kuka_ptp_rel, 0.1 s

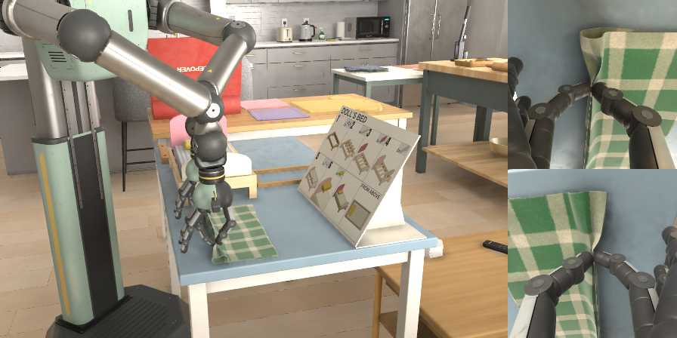R joints 84 24 -123 76 -54 2 -77, 565 -185 34, 1 0 -100, -74 -67 0, 0, tips 0 -8 145, 23 78 145, 0 8 148, -23 78 145. L joints 78 2 -116 86 -63 -11 36, 431 -33 32, 1 0 -100, 75 66 1, 0, tips 0 8 145, 23 -77 145, 0 -8 147, -23 -77 145. Torso joints 785. Base. Camera 1149 -1034 534, -47 83 -31, 88 48 -3

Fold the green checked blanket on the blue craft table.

R: PTP_REL {A1 0.01, A2 0.21, A3 0.00, A4 0.31, A5 0.03, A6 -0.16, A7 0.05}
R: SET_middle({middle_x 0.0, middle_y 1.4, middle_z 1.4})
L: PTP_REL {A1 -0.03, A2 -0.13, A3 0.05, A4 0.05, A5 -0.09, A6 -0.06, A7 0.18}
L: SET_thumb({thumb_x 0.0, thumb_y 1.4, thumb_z 0.5})
L: SET_index({index_x 0.0, index_y -1.1, index_z 0.0})
L: SET_middle({middle_x 0.0, middle_y -1.4, middle_z 1.4})
